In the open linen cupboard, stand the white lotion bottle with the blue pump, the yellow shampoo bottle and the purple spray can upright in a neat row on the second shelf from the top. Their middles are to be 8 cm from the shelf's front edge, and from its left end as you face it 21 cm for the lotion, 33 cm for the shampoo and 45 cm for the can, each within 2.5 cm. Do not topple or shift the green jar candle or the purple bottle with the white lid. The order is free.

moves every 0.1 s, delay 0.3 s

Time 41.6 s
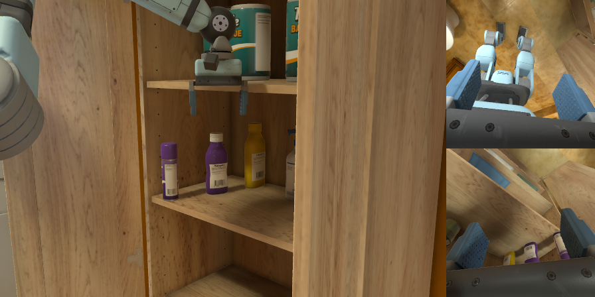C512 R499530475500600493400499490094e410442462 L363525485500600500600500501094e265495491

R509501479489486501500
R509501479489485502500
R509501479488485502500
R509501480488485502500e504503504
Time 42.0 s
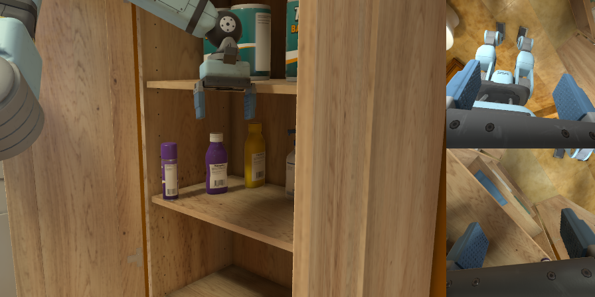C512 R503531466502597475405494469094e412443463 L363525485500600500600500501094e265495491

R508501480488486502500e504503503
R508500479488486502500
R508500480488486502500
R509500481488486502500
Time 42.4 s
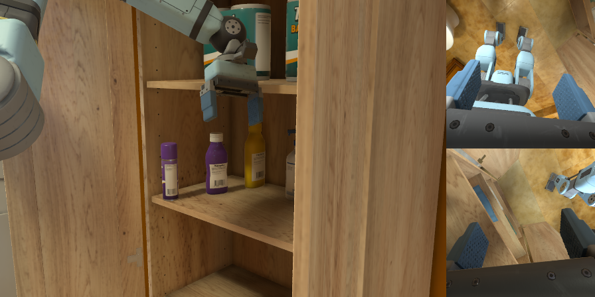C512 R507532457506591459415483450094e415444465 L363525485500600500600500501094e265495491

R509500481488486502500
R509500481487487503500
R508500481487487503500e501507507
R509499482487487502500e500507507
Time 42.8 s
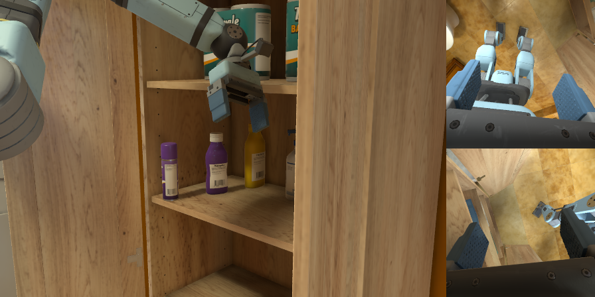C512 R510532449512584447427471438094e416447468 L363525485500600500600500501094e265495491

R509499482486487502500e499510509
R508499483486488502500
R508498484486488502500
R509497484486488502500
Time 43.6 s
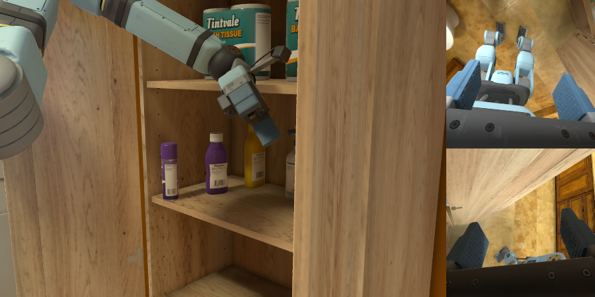C512 R518530432534556424459437435094e415456475 L363525485500600500600500501094e265495491

R508496489485490502500e497521511
R508496489484490502500e497523512
R507495489484491503500e497527513
R507495490484491503500e496529513
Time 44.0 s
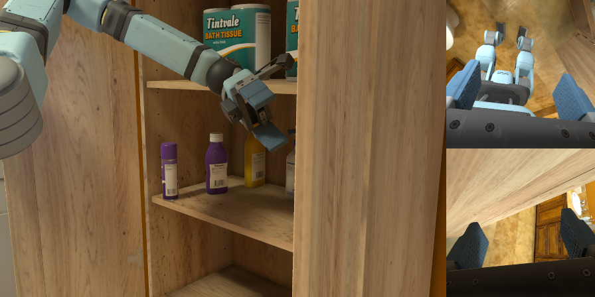C512 R522529426544539419472421446094e414465481 L363525485500600500600500501094e265495491

R507496492483491503500
R507496493483492503500
R506495493484493504500
R506495493483493504500
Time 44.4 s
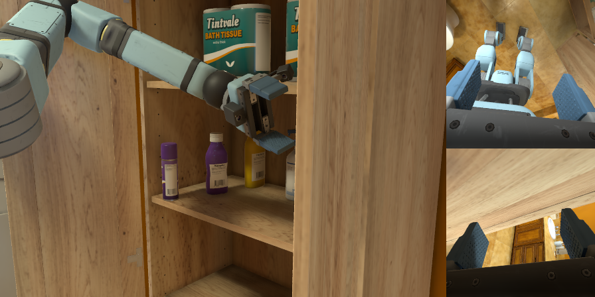C512 R526527421555521419482408464094e413476486 L363525485500600500600500501094e265495491

R506496494483493504500
R505495495483493504500
R505495496483494504500
R505496497483495504500e498542505
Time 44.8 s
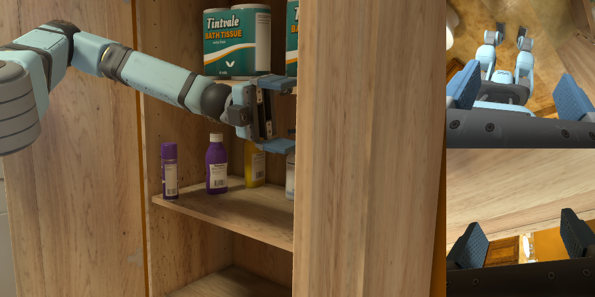C512 R529525418563504423491401488094e412492492 L363525485500600500600500501094e265495491

R504496497483495504500e498542503
R503496497482496504500
R503496498482497505500
R503496499482497505500
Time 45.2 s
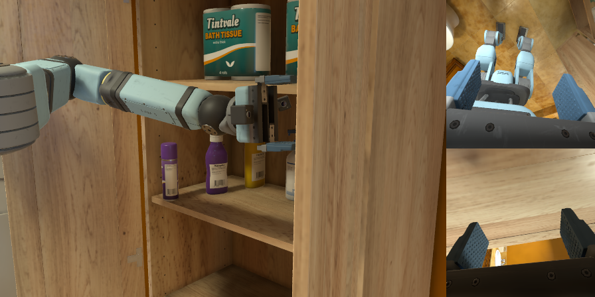C512 R531523416570489430498401514094e411510494 L363525485500600500600500501094e265495491

R503496500482498504500
R502496501482498504500
R502496501482499505500
R501497502482500505500
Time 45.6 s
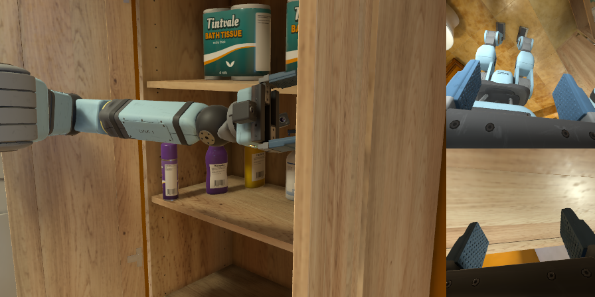C512 R532521415575475438504409541094e411531494 L363525485500600500600500501094e265495491

R500497502487500503500
R500499501
hold
hold
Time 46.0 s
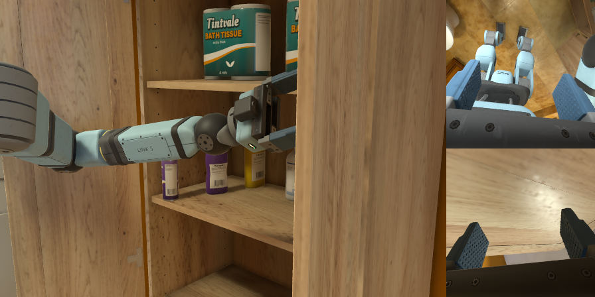C512 R533519416578465447510424564094e411552489 L363525485500600500600500501094e265495491

R500500500498500500500
R500498501492500501500
R501497503485501503500
R501497505482501504500
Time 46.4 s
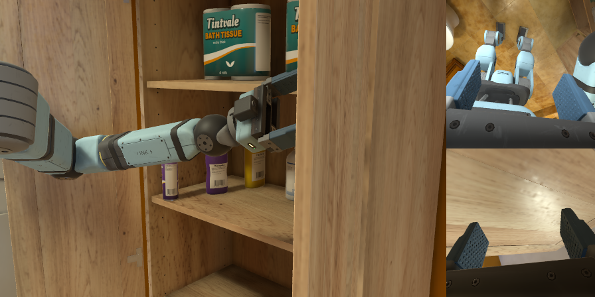C512 R533519416578464448510425566094e411555488 L363525485500600500600500501094e265495491

R500497505482501504500
R499497506482502503500
R499498507482503503500
R499498508482503502500
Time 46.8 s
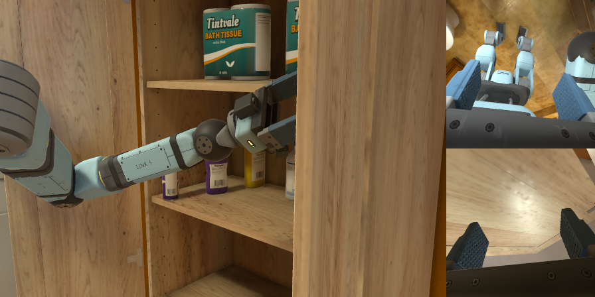C512 R533518418579457456514443581094e412570481 L364525485500600500600500501094e265495491

R499498509481503502500
R499499510481503502500
R498500510482504502500
R497501510482504502500
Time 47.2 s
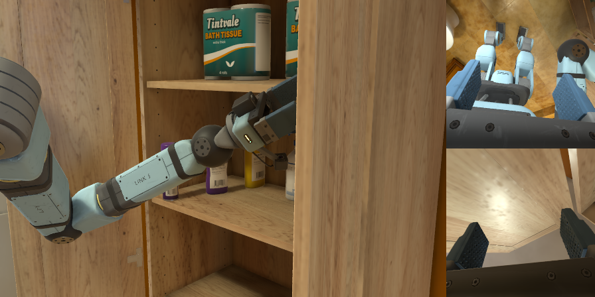C512 R533517421579449466520468593094e413586470 L363525485500600500600500501094e265495491

R497501511482504501500
R498501512482505501500e505523468
R498501512482505501500e506523466
R497502512482505501500e505520468
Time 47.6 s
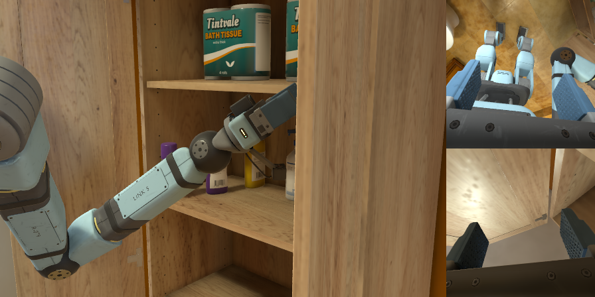C512 R532517426579444476526497596094e415599456 L363525485500600500600500501094e265495491

R496503513483505501500e505518470
R496503513483505500500e504515471
R496504513482506500500e504513472
R496504513482506500500e504512474
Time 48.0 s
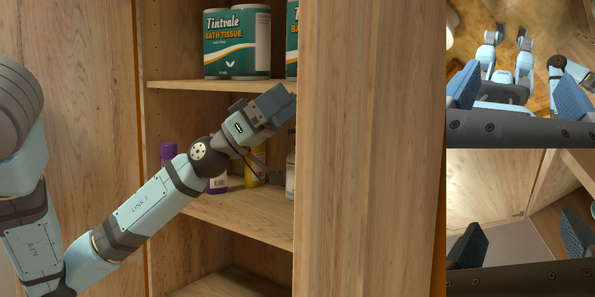C512 R531517430579440485533520592094e417609442 L364525485500600500600500501094e265495491

R496505513482506500500e504511475
R495505514483507500500e504509475
R495505514483507499500e504508476
R495505513483506499500e503507478
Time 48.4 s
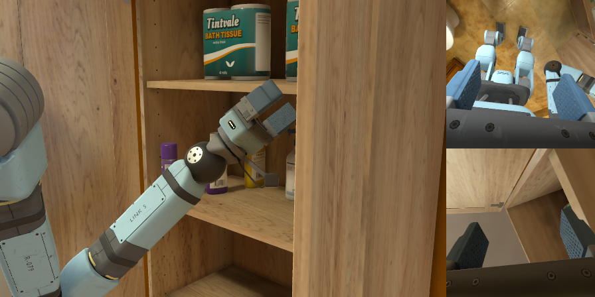C512 R529519437578438496542547578094e419615430 L363525485500600500600500501094e265495491

R494505513483507499500e503506479
R493506514483507499500e503505480
R494506514483507499500
R494506514483507499500
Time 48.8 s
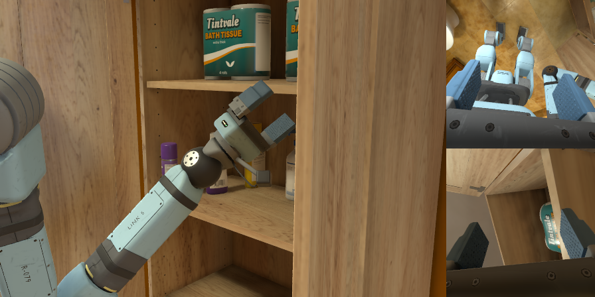C512 R526522443578437504550565558094e420618420 L363525485500600500600500501094e265495491

R493507514483508499500
R492507514483508498500
R492507514483507498500
R492507514483507498500
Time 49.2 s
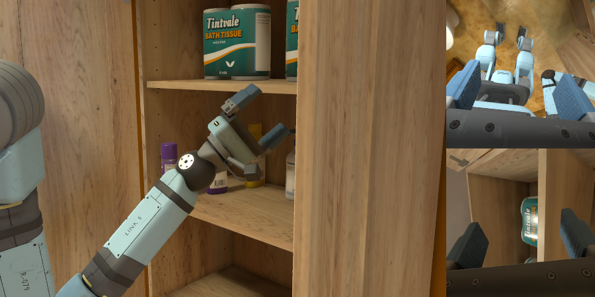C512 R523525449578438512556576532094e422621411 L363525485500600500600500501094e265495491

R492507514483508498500
R491507514484508498500
R490507514484507498500
R490507514483507498500
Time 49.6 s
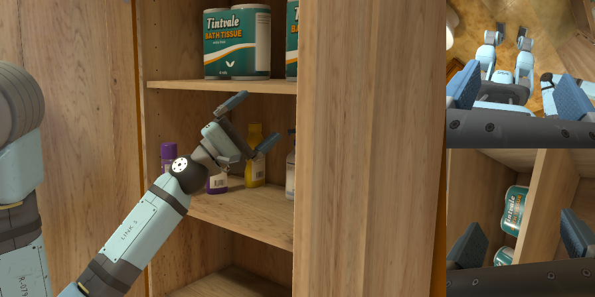C512 R520528456578440519561579504094e422622404 L363525485500600500600500501094e265495491

R490508514483507498500
R490508514483507499500
R490509514483507499500
R489509514483506499500
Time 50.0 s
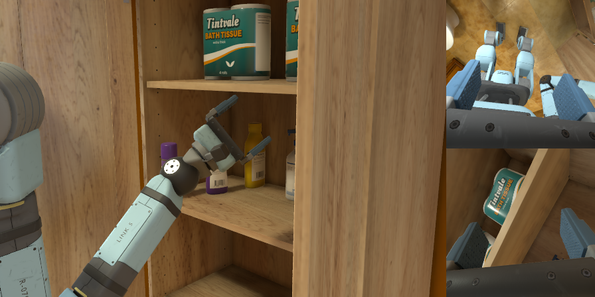C512 R515531462579443525562575476094e423622399 L363525485500600500600500501094e265495491

R488509515482505499500
R489510514482505499500
R489510514482504500500
R489511514482503501500
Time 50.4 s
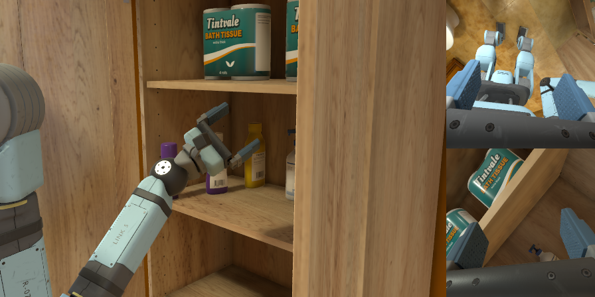C512 R510535469581450531559564451094e425623394 L363525485500600500600500501094e265495491

R489512514482502501500
R490512514481501502500
R491512513481500502500
R491513513482498502500
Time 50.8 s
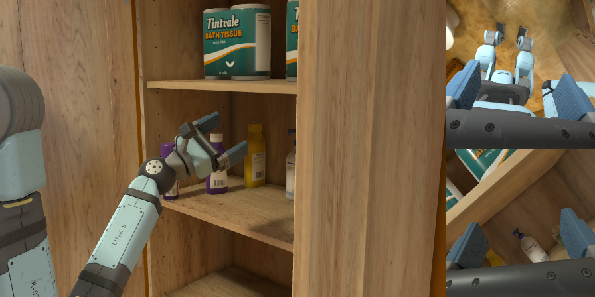C512 R505540475583460539555547431094e431622389 L363525485500600500600500501094e265495491

R491513512482497503500
R492512512482496503500
R492511511482495503500
R493510510483494503500
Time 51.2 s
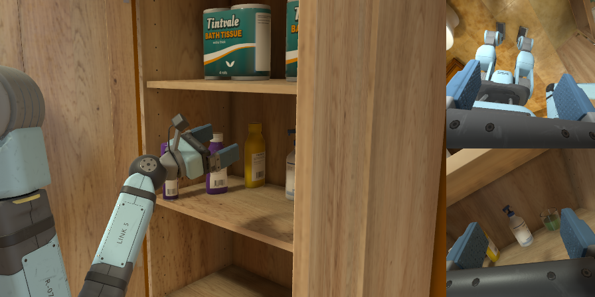C512 R501546481583475549555528421094e439621385 L363525485500600500600500501094e265495491

R493508510484493503500
R494506507486494503500
R495504505490496502500
R497502503495497501500
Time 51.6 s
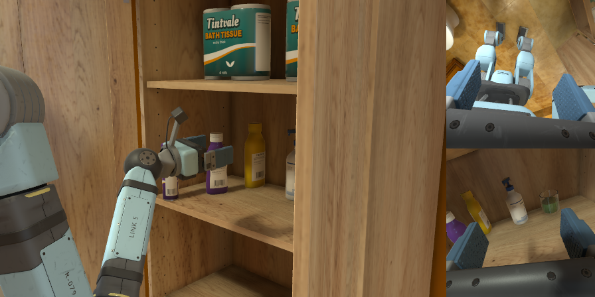C512 R497551486580494560560508421094e452619382 L363525485500600500600500501094e265495491

hold
hold
R503503508500498500489
R507506518500496500500
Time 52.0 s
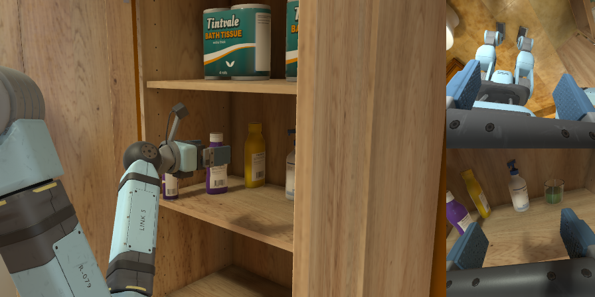C512 R496552488576504565565500424094e460616382 L363525485500600500600500501094e265495491

R511509529500493500500
R514513538500490500500e520492511
R516514542500489501500e522491514
R517514544500489501500e524489516
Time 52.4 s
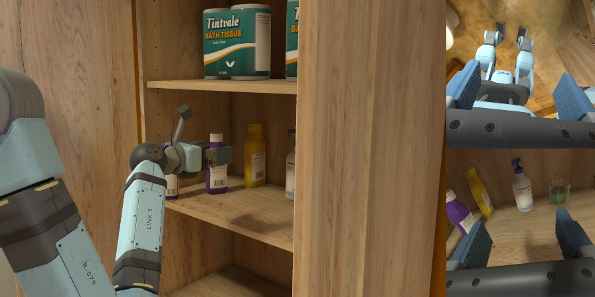C512 R498554493573504568568500427083e462615383 L363525485500600500600500501094e265495491

R517515545499488500500e526486515
R516516545499488500500
R516517544500488500500
R515517544500488500500
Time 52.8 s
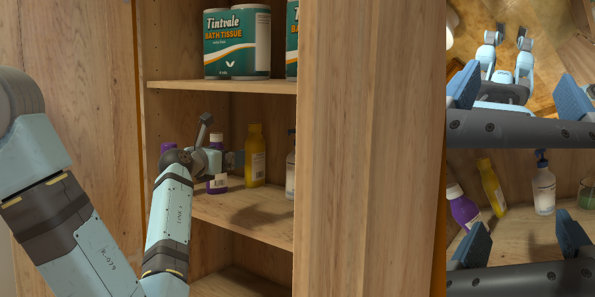C512 R505560512561504579579500439083e472611389 L363525485500600500600500501094e265495491

R514517544500488500500e524482522
R514517545500489500500e521482525
R513515545499491500500e520480528
R512512544499492500500e517479531
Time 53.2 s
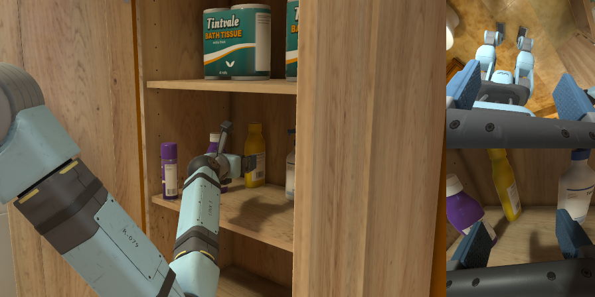C512 R512568532545505589589500454083e484603397 L364525485500600500600500501094e265495491

R511509539500494500500
R510506533500496500500
R507503525
R505501518
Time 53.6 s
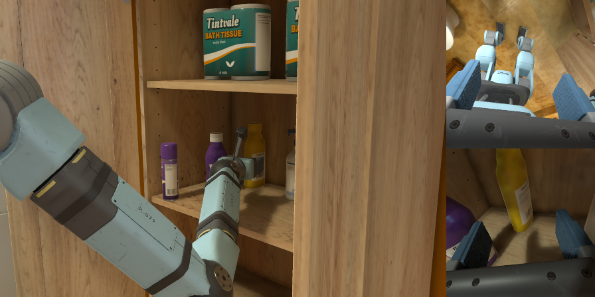C512 R518574552533505594594500467083e492595410 L364525485500600500600500501094e265495491

R502500510
hold
hold
hold
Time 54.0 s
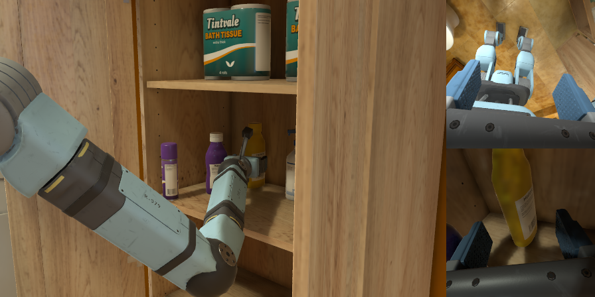C512 R521575562531505595595500469083e493590420 L363525485500600500600500501094e265495491

R507499500500500500503
R513499501500501500500
R512500504
R506501509500499500500
R498501514
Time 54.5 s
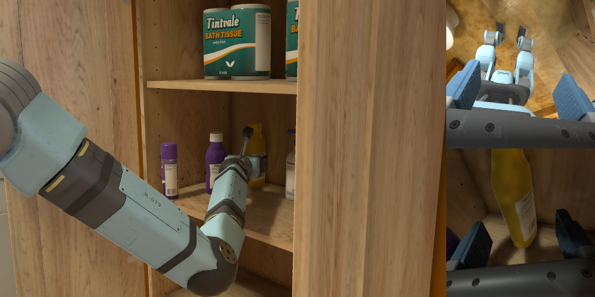C512 R522575563531505595595500469083e494589421 L363525485500600500600500501094e265495491

R492500518
R495501521
R502501523
R506502523e495490524
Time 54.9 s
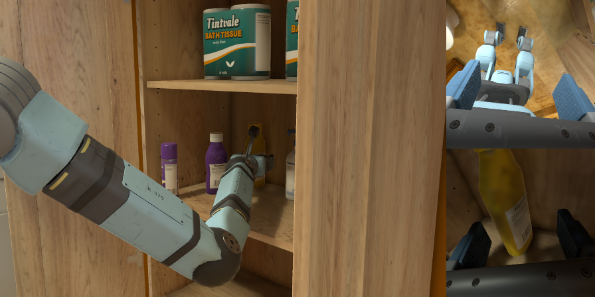C512 R525575567531505595595500469086e495587425 L364525485500600500600500501094e265495491

R507502523e495489524
R506501519e496490520
R504500513e498492514
R502500506e499495507
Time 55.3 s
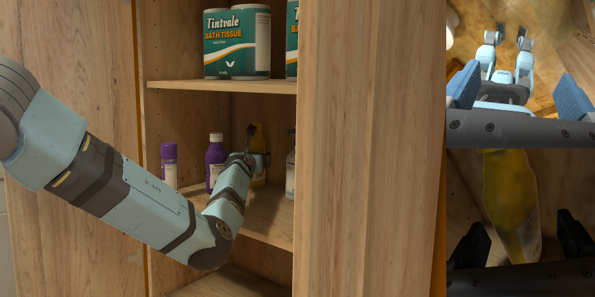C512 R525576577531505595595500469086e492584435 L363525485500600500600500501094e265495491

R501500501e500498502
hold
R500500500500500500460
R500500500500499500460
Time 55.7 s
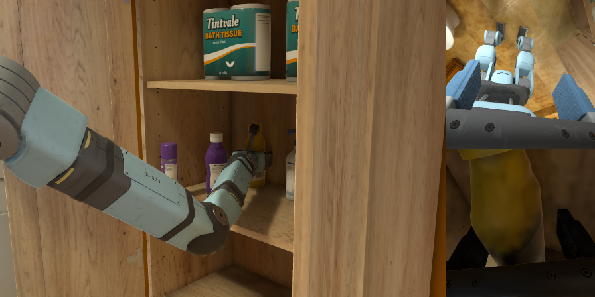C512 R527576583531505595595500469086e491580442 L363525485500600500600500501094e265495491

R500500500500500500460
R500500500500500500460
R500500500500500500460
R500500500499500500490
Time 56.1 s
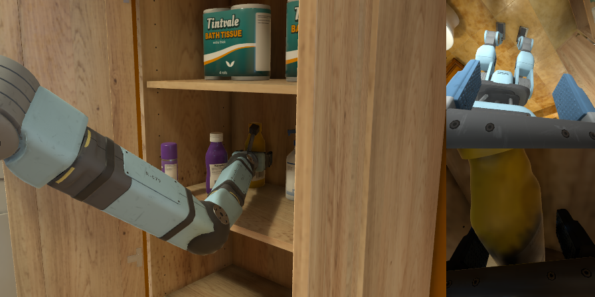C512 R527576583530505595595500470073e491580441 L363525485500600500600500501094e265495491

R500500500499500500490
R500496500500500500490e499501501
R500492500
R500488500
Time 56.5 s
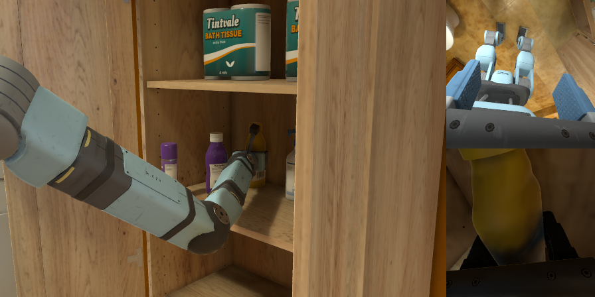C512 R527576583531505595595500469053e491580441 L363525485500600500600500501094e265495491

R500486500
R499490499
R499496499
hold
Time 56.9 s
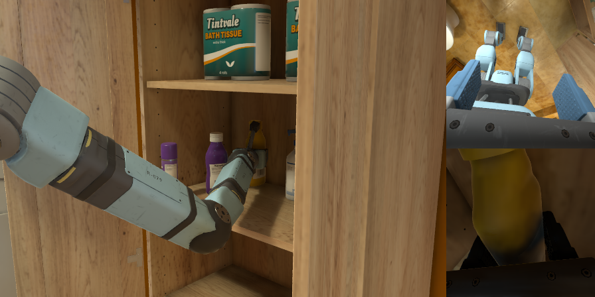C512 R527573583531506595595500469053e492579442 L364525485500600500600500501094e265495491

hold
R498499492
R495498483
R493498474
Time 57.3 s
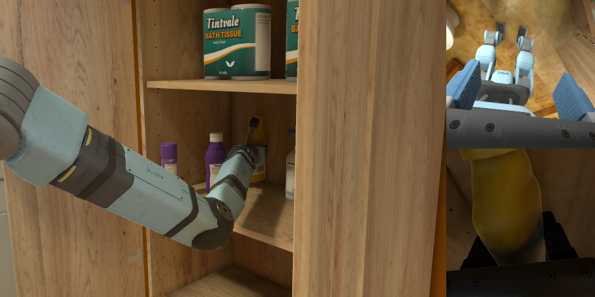C512 R527571583531506595595500469053e493578441 L364525485500600500600500501094e265495491

R492498468
R491499462501501500500e503518464
R492499457e502519459
R494500453500501500500e504515456
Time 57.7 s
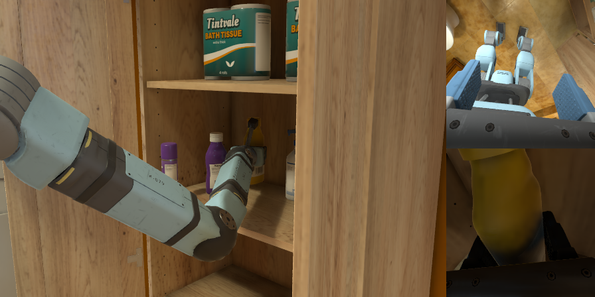C512 R525571576531506595595500469053e495581434 L364525485500600500600500501094e265495491

R497499451500501500500e504512454
R500499450501502500500e503510453
R501500450501502500500e502508453
R501500451500502499500e499507454
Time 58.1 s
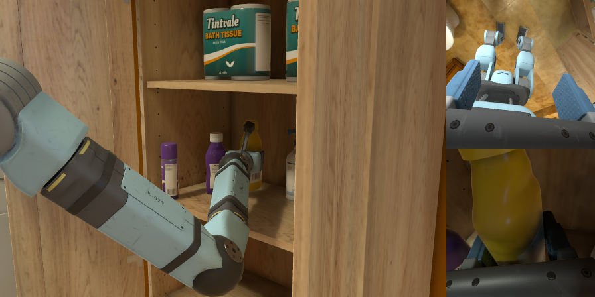C512 R522571557532506595595500468053e497589416 L364525485500600500600500501094e265495491

R500501453500502500500
R500501457501503500500
R501501463
R502504472500502500500
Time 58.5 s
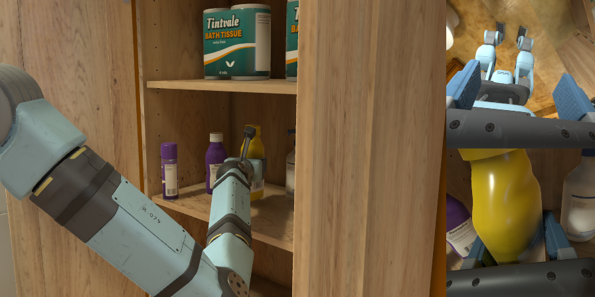C512 R522571535534506594594500465053e497592395 L364525485500600500600500501094e265495491

R502507480
R501509489
R500509496500500500532
R500506499
